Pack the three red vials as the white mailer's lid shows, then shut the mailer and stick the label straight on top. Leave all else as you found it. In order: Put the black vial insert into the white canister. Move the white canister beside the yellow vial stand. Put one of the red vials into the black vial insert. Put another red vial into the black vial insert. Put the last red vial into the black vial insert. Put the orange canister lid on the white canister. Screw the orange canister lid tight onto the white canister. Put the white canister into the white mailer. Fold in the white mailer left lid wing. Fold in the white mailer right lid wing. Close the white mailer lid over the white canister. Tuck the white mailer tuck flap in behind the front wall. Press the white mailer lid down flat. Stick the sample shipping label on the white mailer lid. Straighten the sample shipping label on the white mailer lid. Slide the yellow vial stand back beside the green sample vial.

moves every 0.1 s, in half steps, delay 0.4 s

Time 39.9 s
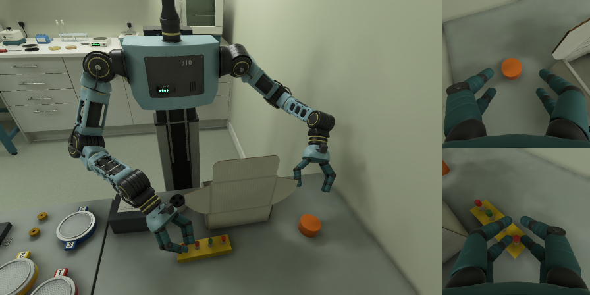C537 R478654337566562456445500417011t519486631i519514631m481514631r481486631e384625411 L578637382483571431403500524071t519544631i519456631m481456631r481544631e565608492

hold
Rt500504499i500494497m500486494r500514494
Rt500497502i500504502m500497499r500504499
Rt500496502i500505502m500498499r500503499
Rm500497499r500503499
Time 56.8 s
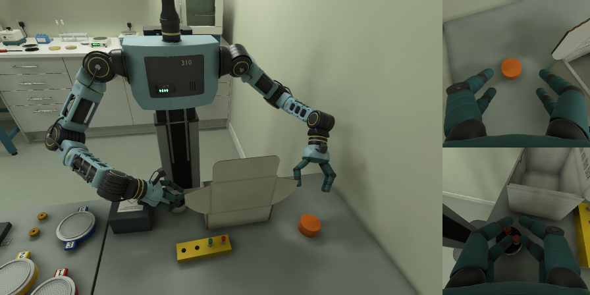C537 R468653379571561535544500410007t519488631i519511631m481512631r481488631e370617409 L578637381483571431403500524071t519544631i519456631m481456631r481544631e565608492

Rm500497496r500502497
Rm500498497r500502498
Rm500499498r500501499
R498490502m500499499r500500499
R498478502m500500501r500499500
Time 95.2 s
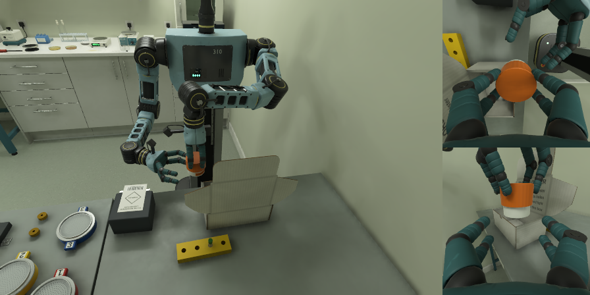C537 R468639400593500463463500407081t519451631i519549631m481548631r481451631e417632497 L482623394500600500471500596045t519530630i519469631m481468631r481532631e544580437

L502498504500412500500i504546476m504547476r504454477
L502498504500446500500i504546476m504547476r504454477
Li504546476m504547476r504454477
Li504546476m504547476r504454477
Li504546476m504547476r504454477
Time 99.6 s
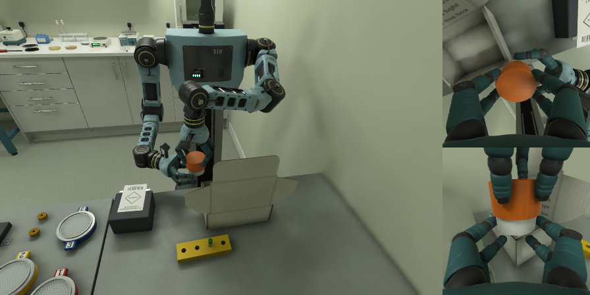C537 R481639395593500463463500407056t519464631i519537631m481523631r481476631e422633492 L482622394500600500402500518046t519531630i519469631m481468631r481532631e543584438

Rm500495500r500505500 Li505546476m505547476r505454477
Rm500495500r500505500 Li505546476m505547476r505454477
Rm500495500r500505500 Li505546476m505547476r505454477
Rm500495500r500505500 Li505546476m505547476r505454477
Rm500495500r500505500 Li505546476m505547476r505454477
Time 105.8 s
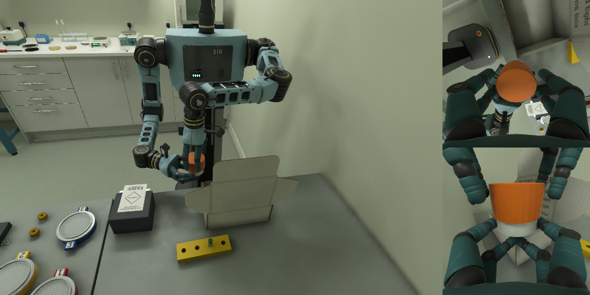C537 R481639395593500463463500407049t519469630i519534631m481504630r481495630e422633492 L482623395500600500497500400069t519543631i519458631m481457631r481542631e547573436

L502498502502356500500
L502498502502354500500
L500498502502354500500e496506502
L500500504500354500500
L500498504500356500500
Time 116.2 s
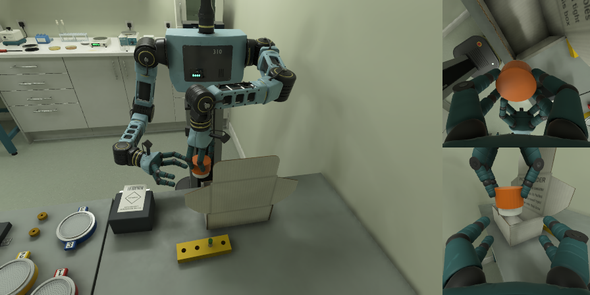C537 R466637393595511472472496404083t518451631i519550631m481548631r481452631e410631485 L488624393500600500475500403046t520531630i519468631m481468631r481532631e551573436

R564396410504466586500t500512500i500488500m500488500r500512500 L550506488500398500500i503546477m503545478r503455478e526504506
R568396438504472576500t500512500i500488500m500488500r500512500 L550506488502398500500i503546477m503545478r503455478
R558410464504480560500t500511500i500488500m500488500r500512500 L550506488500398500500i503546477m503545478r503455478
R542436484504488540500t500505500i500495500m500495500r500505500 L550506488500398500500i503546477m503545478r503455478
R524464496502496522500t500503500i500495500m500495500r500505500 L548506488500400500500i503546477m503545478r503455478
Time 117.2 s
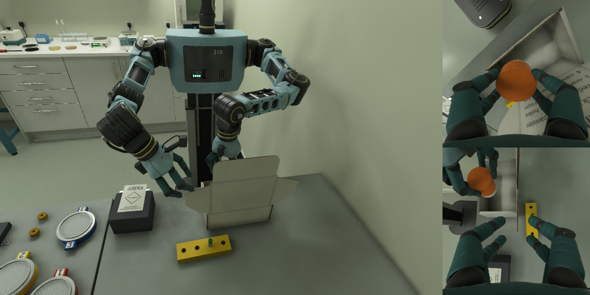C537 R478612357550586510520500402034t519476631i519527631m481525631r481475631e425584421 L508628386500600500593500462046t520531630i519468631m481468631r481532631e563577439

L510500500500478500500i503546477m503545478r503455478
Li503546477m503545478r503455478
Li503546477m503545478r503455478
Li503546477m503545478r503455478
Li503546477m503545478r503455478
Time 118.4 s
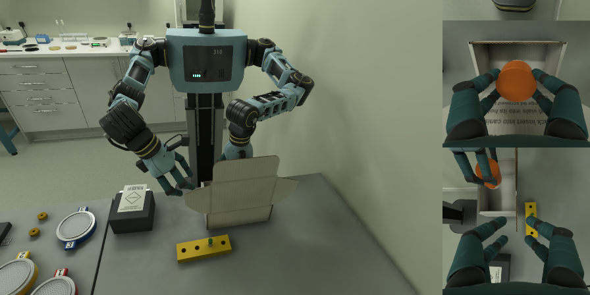C537 R478611356549587510519500402029t519477631i519523631m481522631r481477631e425584421 L516629384500600500598500520046t519531630i519468631m481468631r481532631e567578440

Li503545477m503545478r503455478
Li503545477m503545478r503455478
L500500502i503545477m503545478r503455478
L502512502i503545477m503545478r503455478
L502532502i503545477m503545478r503455478
L504560502i503545477m503545478r503455478
L502584502i503545477m503545478r503455478
L502602502i503545477m503545478r503455478
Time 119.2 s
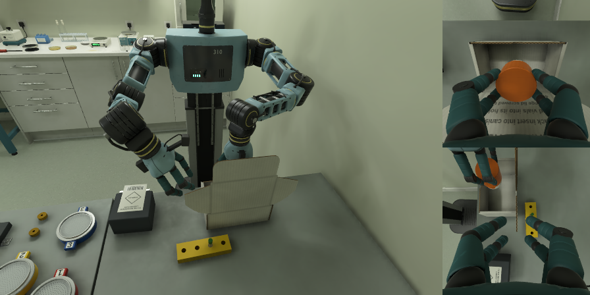C537 R478611356549587510519500402029t519477631i519523631m481523631r481477631e425584421 L516629384500600500598500520046t519531630i519469631m481468631r481532631e567578440

L502604502i503545477m503545478r503455478
L500590502i503545477m503545478r503455478
L500568504i503545477m503545478r503455478
L500544504i503545477m503545478r503455478
L500526504i503545477m503545478r503455478
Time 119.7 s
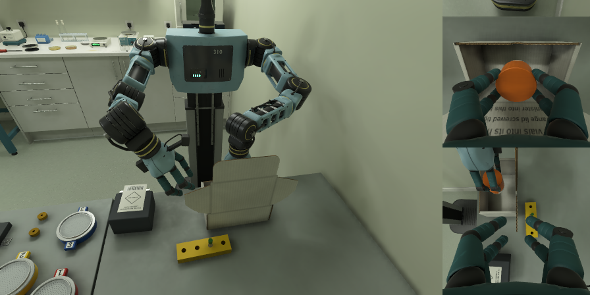C537 R478611356549587510519500402029t519477631i519523631m481523631r481477631e425584421 L516642383500600500598500520046t519531630i519469631m481468631r481532631e566583441

Li503545477m503545478r503455478
Li503545477m503545478r503455478
Li503545477m503545478r503454478
Li503545477m503545478r503454478
L500502502i503545477m503545478r503454478
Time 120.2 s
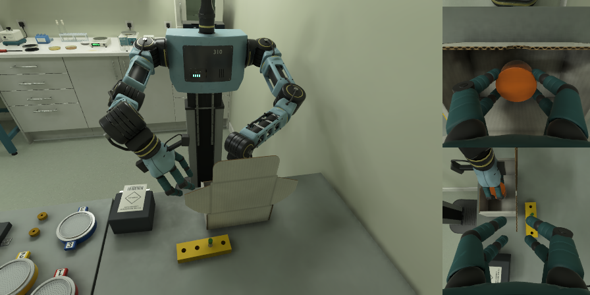C537 R478611356549587510519500402029t519477631i519523631m481523631r481477631e425584421 L516656383500600500598500520046t519531630i519469631m481468631r481532631e563589443

Li503545477m503545478r503454478
Li503545477m503545478r503454478
Li503545477m503545478r503454478e488528508
Li503545477m503545478r503454478e480548516
Li503545477m503545478r503454478e472564524
L502502502i503545477m503545478r503454478e466564526
Li503545477m503545478r503454478e460562526
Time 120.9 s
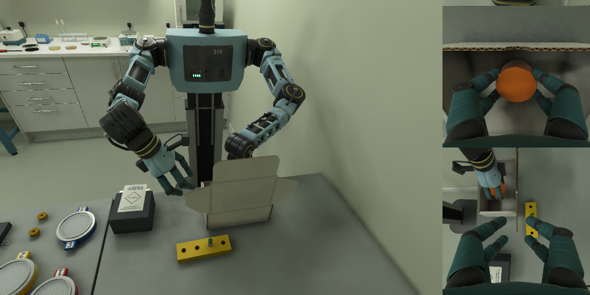C537 R478611356549587510519500402029t519477631i519523631m481523631r481477631e425583421 L516656383500600500598500520046t519531630i519469631m481468631r481532631e563589443

Li503545477m503545478r503455478e456556526
L504502504500498500500i503545477m503545478r503455478
Li503545477m503545478r503454478
Li503545477m503545478r503454478
Li503545477m503545478r503455478
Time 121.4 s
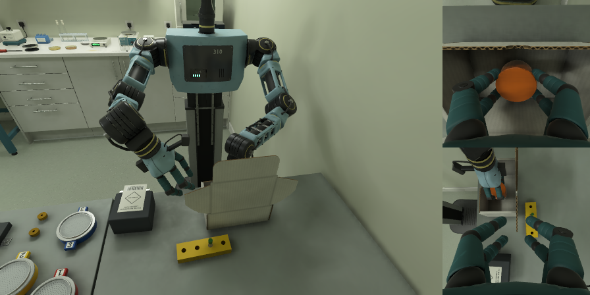C537 R478611356549587510519500402029t519477631i519523631m481523631r481477631e425583421 L516656383500600500598500519046t519531630i519469631m481468631r481532631e559600447

Li503545477m503545478r503455478
Li503545477m503545478r503455478
Lt499474492i502542480m502541481r502458481
L502500502t499488498i502521495m502520495r502479495
L502498502t500501500i500499500m500499500r500501500
L502496502t500503500i500498500m500498500r500503500
L502492502t500504500i500496500m500496500r500504500
L500482504t500509500i500492500m500491500r500509500
L500468504t499510500i500491500m500490500r500509500
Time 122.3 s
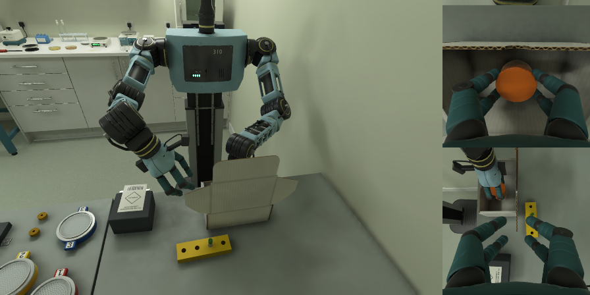C537 R478611356549587510519500402029t519477631i519523631m481523631r481477631e425583421 L516656383499600500598501520048t519532630i519468631m481468631r481533631e556605450

L500448504t500506500i500494500m500494500r500506500
L502430502r500502500
L500412502
L502402502r500499500
L510418506500496506500
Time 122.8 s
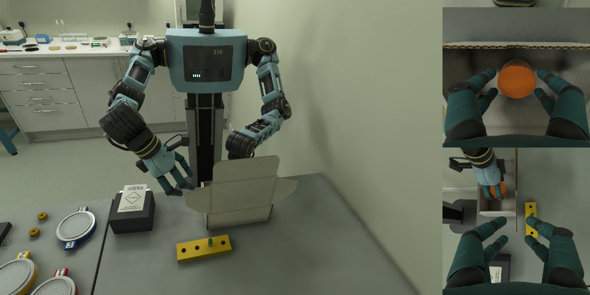C537 R478611356549587510519500402029t519477631i519523631m481523631r481477631e425583421 L516653383500600500598500520067t519542630i519459631m481458631r481542631e556604449

L524446508498492514500
L548470516496480530500
L574478522494466546500e570546558
L594474523496452558500
L602468523498442562500t500496500i500503500m500503500r500497500
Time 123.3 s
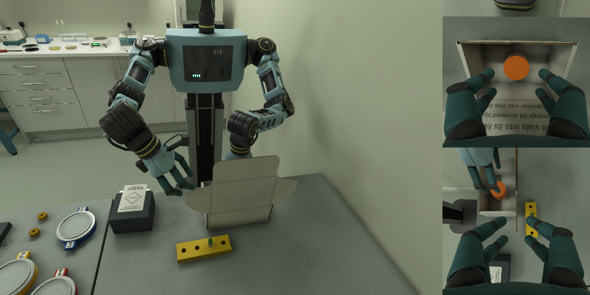C537 R478611356549587510519500402029t519477631i519523631m481523631r481477631e425583421 L516636384498600499598502521069t519543630i519458631m481457631r481542631e557600447

L600462521504434562500t500487500i500513500m500513500r500488500
L594456517512430560500t500487500r500488500e562522566
L584452516518428556500t500488500i500512500m500512500r500488500e552512554
L574448512524426554500t500493501i500508500m500508500r500491500
L564446508530426552500t500491499i500515497m500515497r500485497
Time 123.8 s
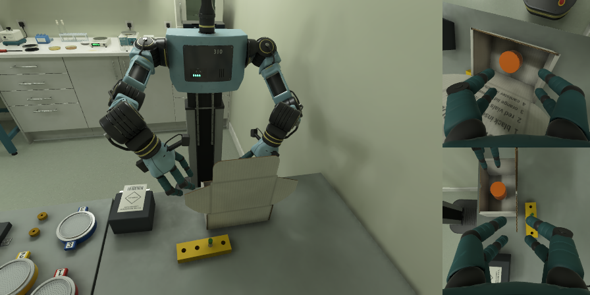C537 R478611356549587510519500402029t519477631i519523631m481523631r481477631e425583421 L531630387466594491582534546066t519541630i519459631m481459631r481541631e571608458

L556444502536428550500t500496500i500505500m500505500r500495500
L552448488542434548500t500495499i500506499m500506499r500493499
L548454474550438546500t500485495i500520493m500520493r500479492e514474478
L546464448554448542500t500501501i500499501m500499501r500501501e512450450
L546476426558458534500r500506502
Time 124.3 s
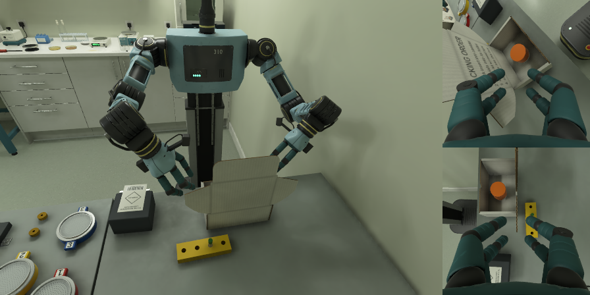C537 R478611356549587510519500402029t519477631i519523631m481523631r481477631e425583421 L547620389440577478530547583030t519524630i519477630m481477630r481523630e580612469

L540490422552474524500
L528498432540486512500
L514502458524494504500
L504500480
hold
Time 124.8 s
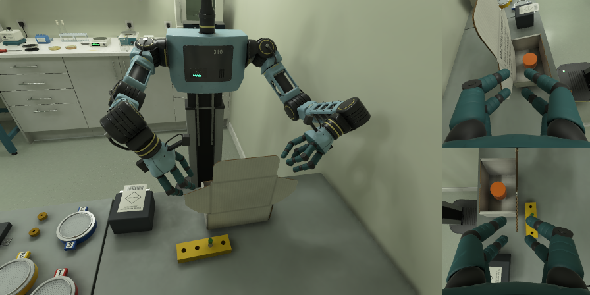C537 R478611356549587509519500402029t519477631i519523631m481523631r481477631e425584421 L557612380428566479485515598024t519521631i519481630m481481630r481519630e582606464

Li500499500
hold
hold
hold
hold
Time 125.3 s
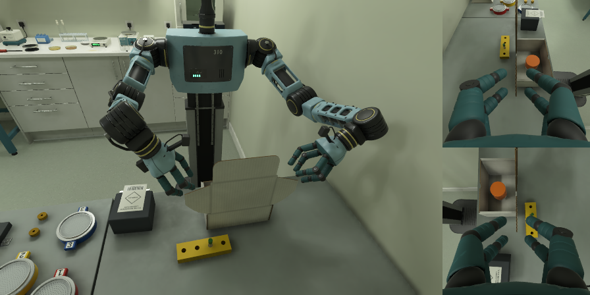C537 R478611356549587510519500402029t519477631i519523631m481523631r481477631e425584421 L560612373426565485480500598029t519523631i519478631m481477631r481523631e580595453

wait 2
R506512504 L496510504
R516528506 L494522504
R526546508 L492540502
R532556510 L492552502
R532552510 L492558502
R526544508 L492558502
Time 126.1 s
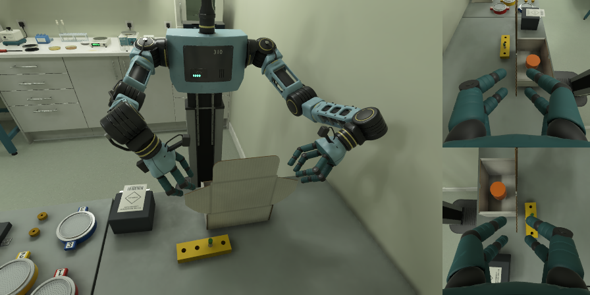C537 R479612356549587510519500402029t519477631i519523631m481523631r481477631e425584421 L559613373426566485480500598030t519523631i519477631m481477631r481523631e580595453

R514526506 L492548502
L494536502
L496520502
hold
L498502504
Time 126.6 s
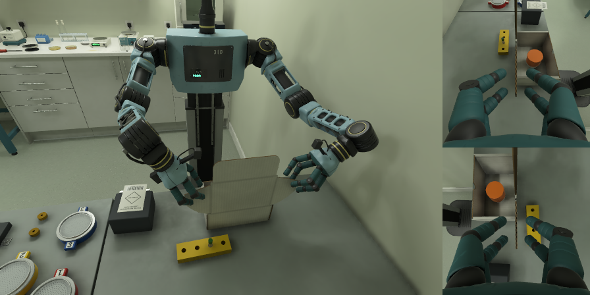C537 R485622357549587510519500402029t519477631i519523631m481523631r481477631e428588422 L558624372426565485480500598030t519523631i519477631m481477631r481523631e578598454

Rt500505500i500495500m500495500r500505500 Lt500495500i500505500m500505500r500495500
hold
Ri500495500m500495500r500505500 Lt500494500r500495500
Rt500505500i500495500m500495500r500505500 Lt499495500i500505500m500505500r500495500
Rt500505500i500495500m500495500r500505500 Lt499495500i500505500m500505500r500495500
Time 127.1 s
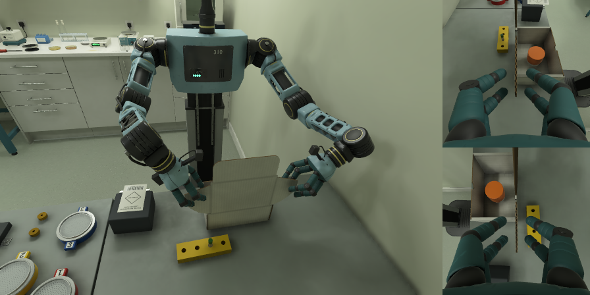C537 R485623358549587510519500402029t519478631i519523631m481522631r481477631e429589422 L558628372426566485480500598030t519523631i519477631m481477631r481523631e577599454

Ri500495500m500495500r500505500 Lt500495500r500495500
Rt500505500i500495500m500495500r500505500 Lt500495500i500505500m500505500r500495500
Rt500505500i500495500m500495500r500505500 Lt500495500i500505500m500505500r500495500
Rt500505500i500495500m500495500r500505500 Lt500494500m500505500r500495500
Rt500505500i500495500m500495500r500505500 Lt500494500i500505500m500505500r500495500
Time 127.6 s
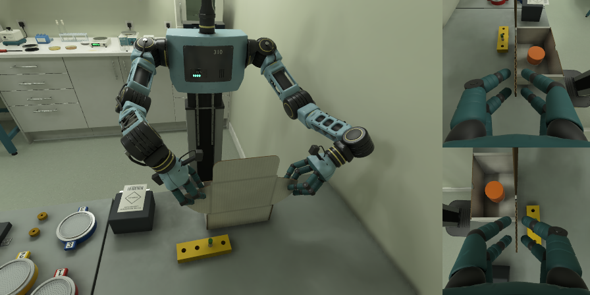C537 R485623358549587510519500402013t519486631i519515631m481515631r481485631e429589422 L558628372426566485480500598014t518515631i519484631m481485631r481515631e577600455

Rt500505500i500495500m500495500r500505500 Lt500495500i500505500m500505500r500495500
Rt500501500m500499500r500503500 Lt500499500i500505500m500500501r500495500
Rt500511494i500482491m500482491r500517491 Lt500493497i500509496m500510496r500491496
Rt500521486i500467477m500467477r500532477 Lt500481489i500526484m500527484r500475484
Rt500529479i500459464m500459464r500540464 Lt500472480i500538469m500539468r500463469
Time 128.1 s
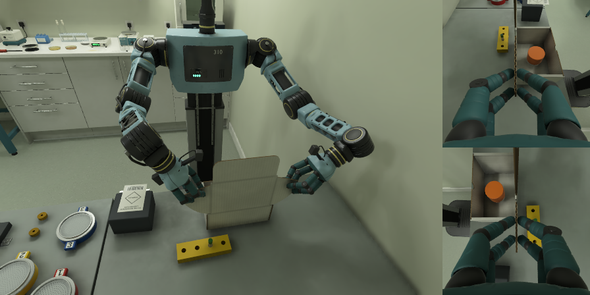C537 R485623358549587510519500402001t519492631i519509631m481509631r481492631e429589422 L558628372426566485480500598001t518507632i519490631m481491631r481508631e577600455

Rt500527480m500460465r500539466 Lt500471478i500540465m500541464r500461465
Lt500472479i500539466m500540465r500462466
Rt500526482m500461466 Lt500472480
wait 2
R498498508500510500500 L498498508500490500500
R496498512500522500500 L496498516500478500500
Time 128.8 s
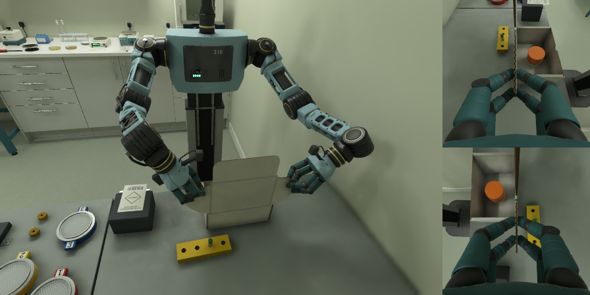C537 R485623358549587510519500402000t519494630i519506631m481506630r481494630e429589422 L558628372426566485480500598000t518505630i519493631m481493631r481505630e577600455

R496498522500540500500 L492498526500458500500
R496498530500556500500 L488498534500442500500
R500498534500570500500 L482496540500430502500
R502498536500576498500 L478498542500424502500
R506498536500580498500 L472498540500420502500
R512498534500580498500 L468498536500418502500
R516500532500582498500 L464498532498418502500
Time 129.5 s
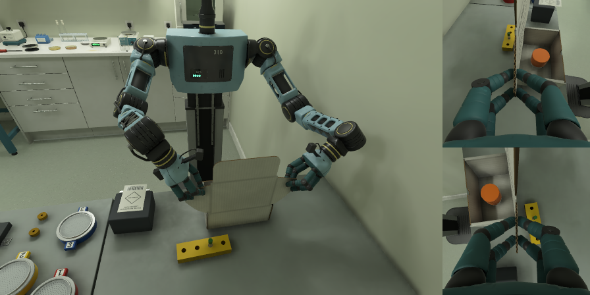C537 R485623360549587500501500400000t519494630i519506631m481507630r481494630e424596426 L557628375431566472462500593000t518505630i519493630m481493631r481505630e579609464

R520498530500582498500 L460498526498418502500
R522500528500582498500 L458498522498418502500
R524498526500582498500 L456498516498418502500
R528500522500582498500 L454498510500418502500
R530498518500580498500 L454498506500420502500t500473481r500463468
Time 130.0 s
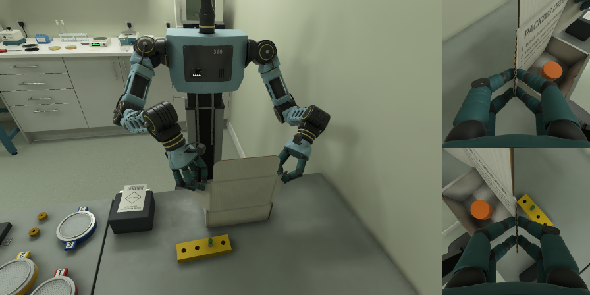C537 R487623366542587474449499414000t518494630i519506631m481507631r481495630e419607433 L552628381456567440419501559000t518505630i519493630m481493631r481505630e576623485

R528498514500574498500 L456498500498426502500
R524500514496564498500 L462498500496436502500
R514508522482542494500e514516518 L472508510482456498500
R502516536466522490500e472536538 L482518524466476494500
R492528548450508488500e434552558 L488530536450490490500
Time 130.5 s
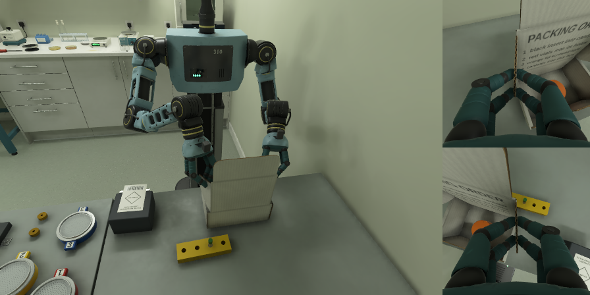C537 R491623370521587455410499456000t518494630i519506631m481507631r481495630e427612436 L544628384496566425400501506000t518505630i519493630m481493631r481505630e560630490

R490536554442502486500 L490538542440498488500
R488544552438500486500 L490546540436500488500
R490548548440500486500 L492548536438500488500e479492614
R492546540448498488500 L490546528446502490500e462490586
R494538532458498492500 L490538522458502492500
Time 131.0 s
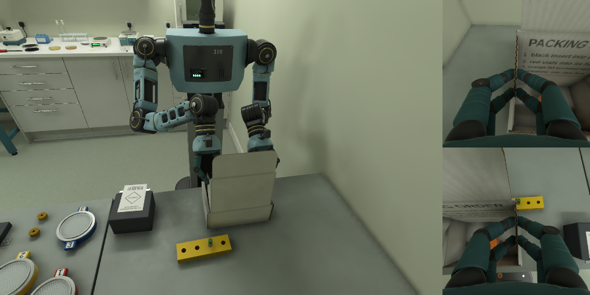C537 R493625374510578439401500484000t518494630i519506630m481507631r481495630e428616441 L540630386520554418403500476000t518505630i519493630m481493631r481505630e550633497

R496526520474498494500 L492528514
L496516508488502498500
hold
R500502502498500500500 L500500500
hold
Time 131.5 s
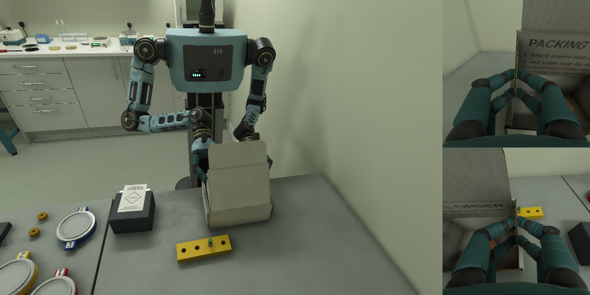C537 R492632382515548413401502483000t518494630i519506630m481507631r481495630e414624456 L539638392523516404403498476000t518505630i519493630m481493631r481505630e547632519

Lm500540464
hold
Rt500514493i500477486m500477486r500522487
R500500504t499500500i500501500m500500499r500501500
R500496510t500498500i500502500m500502500r500498500
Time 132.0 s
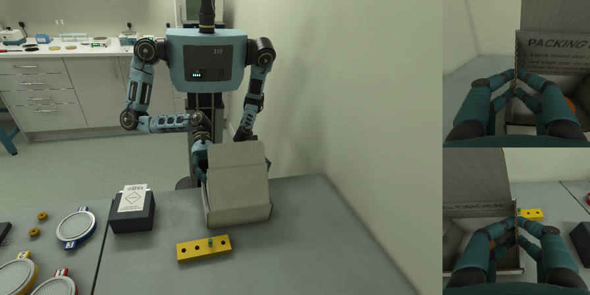C537 R492634384516542411401502483000t518494630i519506630m481507630r481495630e412625458 L538640393522510403403498477000t518505630i519493630m481493631r481505630e545631521

R498494518t500496500i500503500m500503500r500496500
R494486532t500489500i500510500m500509500r500488500e490500506
R490476552t500489500i500512499m500512499r500487500e486502512
R488470554502496502500t500489501i500512499m500513499r500488500e480498508
R488470538508488506500t500482501i500519500m500519500r500481501
R488464518514472516500t500482500i500518500m500517500r500482500
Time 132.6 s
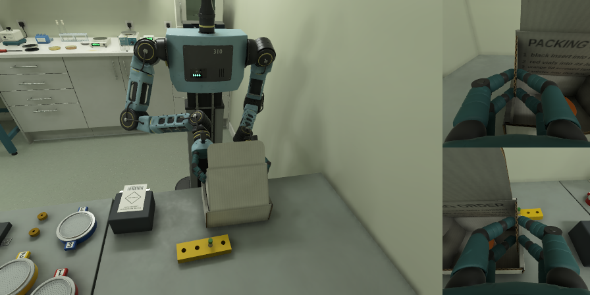C537 R491633385516542411401502483003t518491630i519510631m481511631r481492630e412625459 L538640393522511403403498477000t518505630i519493630m481493631r481505630e545631521

R486450506520454526500t500486500
R488430502522436538500i500507500m500506500r500492500e448440432
R492410502520426546500e458424412
R502394500514422554500e481414398
R516382496506422558500e513408390
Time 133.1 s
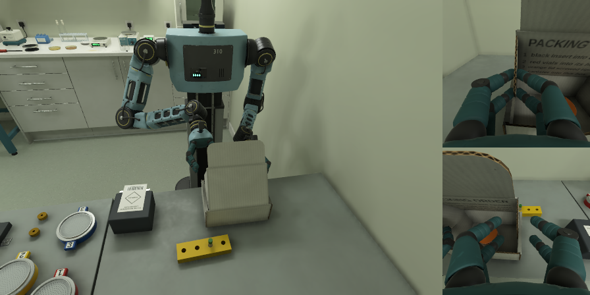C537 R489628393522547415403498474050t518467631i519533631m481533631r481468631e408624459 L538640393522511403403498478000t518505630i519493630m481493631r481505630e545632521

R538378492496426564500e551402386
R562380488486430568500e585394386
R590394482480436572500
R612418473474444576500
R626454469474452576500
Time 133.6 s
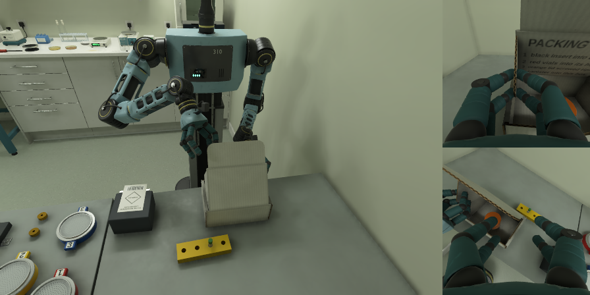C537 R490610392539567437433474431058t518463631i519537631m481537631r481463631e401610443 L538640393522511403403498477000t518505630i519493630m481493631r481505630e545632521

R628492469474460574500
R608522479478470564500
R576538498484478546500
R540544520490488528500 Lt500473482m500540463
R512546536
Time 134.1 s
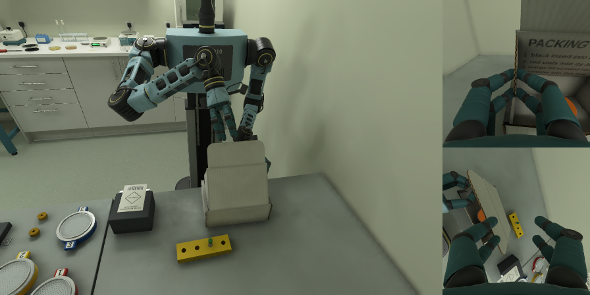C537 R509593387526577441488442419058t518463631i519537631m481537631r481463631e424588422 L538640393522511403403498477000t518505630i519493630m481493631r481505630e545632521

R496548544498498504500
R492552542e488526504
R492560534
R494564524
R496568514t501498500
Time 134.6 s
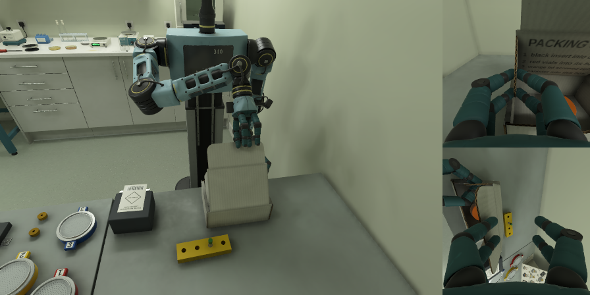C537 R521600389512577437515436425057t518463631i519537631m481537631r481463631e442581422 L538640393522511403403498477000t518505630i519493630m481493631r481505630e545632521

R498568506r500498500
R500560500t501497501r500497500
R500546496
R500532496t500496501r500496500
Rr500496500
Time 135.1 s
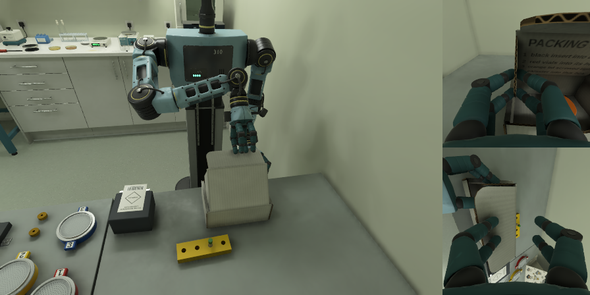C537 R520612394512577437516436425056t519465631i519537631m481537631r481465631e440586423 L538640393522510403403498477000t518505630i519493630m481493631r481505630e545632521

hold
Rr500499500
Rt500497500r500501500
hold
Rt499496499
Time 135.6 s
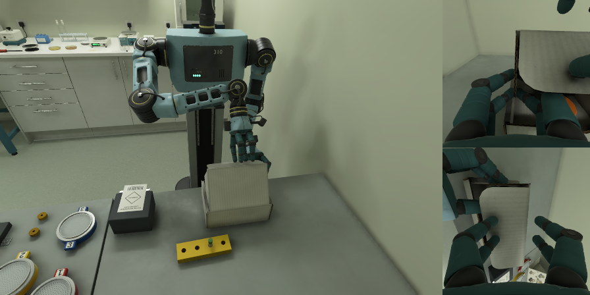C537 R521619393512577437516436425057t519464632i519537631m481537631r481462631e439590424 L538640393522510403403498477000t518505630i519493630m481493631r481505630e545632521

R496494504506504500500r500501500
R498488510514506502500
R500480512520506504500t500499500
R504478512522502504500t500500501 Lt500479488i500532477m500534474r500470478
R510476510524500504500 L498498504t500493496i500512494m500513493r500489494
R514478510524500504500t500501500 L498498508t500501500i500499500m500499500r500501500
R512484508 L496498516t500503500i500497500m500497500r500503500
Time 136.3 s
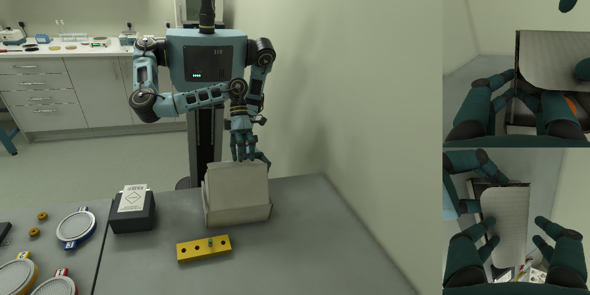C537 R521618394511580440515439422060t518461631i519537631m481537631r481463631e439590424 L538640393522511403403498477000t518505630i519493630m481493630r481505630e545632521

Rt501501500 L492496526t500505500i500495500m500495500r500505500
R502496504 L488494546t500513500i500488500m500488500r500514500
L486492562500498500500t500507500i500492500m500493499r500508500
L502492560506494506500t500514500i500486500m500486499r500515500
Rt500501500 L526492548514486514500i500491500m500491500
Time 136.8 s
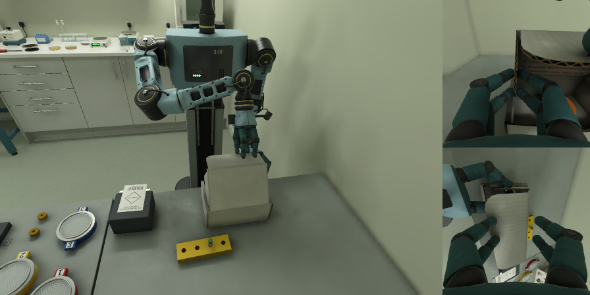C537 R523615396508588453516453413058t518462631i519537631m481537631r481463631e445588424 L538640394522511403403498477002t518508631i519490631m481489631r481508630e545632521

L558492532530476528500m500494500e502494512
L580494516548472540500e516508478
L580502492562480552500e538522430
L564510466570498560500e553530386
Rt500499500 L538514442564524566500
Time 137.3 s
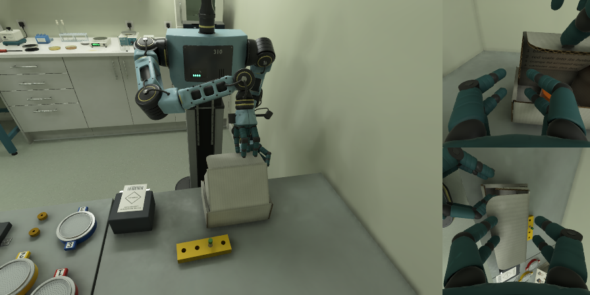C537 R523614396508588453516453413057t519463631i519537631m481537631r481463631e445587424 L539638404526516405404494473033t518525631i519475631m481475631r481524631e544628531

L520514430554546568500
Rt499499500 L506508424540564564500
L500504426528572556500
L496498436518564544500
L494496452510550532500
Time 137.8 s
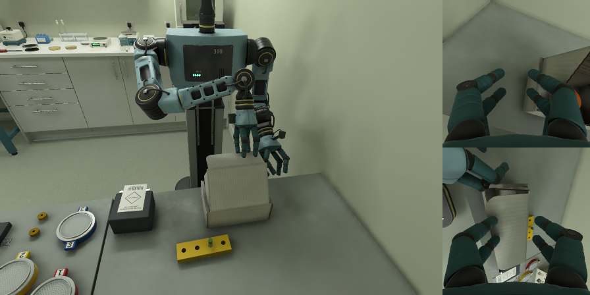C537 R523614396508588453516453413058t519463631i519537631m481537631r481463631e445587424 L553642400516562423411475462036t518526631i519474631m481474631r481526631e551632517

L494494472504530518500
hold
Rt501500500
hold
hold
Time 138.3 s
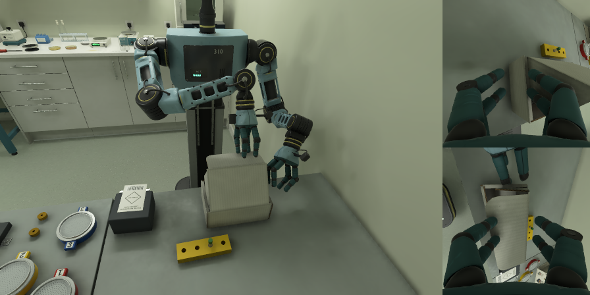C537 R523614396508588454516453413058t518463631i519537631m481537631r481463631e445587424 L552643387463572441414450493036t518526631i519474631m481474631r481526631e567629493

hold
hold
R496500500 L498500500
hold
L498500500
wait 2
R498500500t499500500 L490508504500498500500
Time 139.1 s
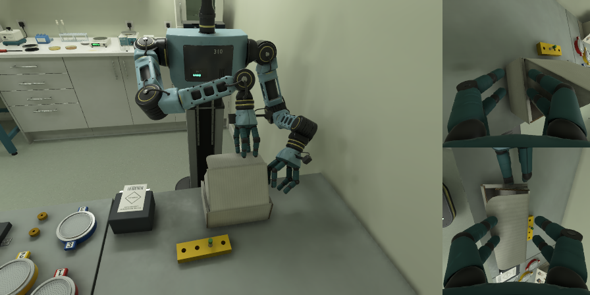C537 R523614396508588453516453413058t519463631i519537631m481537631r481463631e445587424 L552643386460571442415448496036t518526631i519474631m481474631r481526631e568628491

L484516508500496500500
R498500500500500500500 L484522508
L490524506
R498506504 L496524502
R500516508 L498522500
R504528514502498500500 Lr500500501
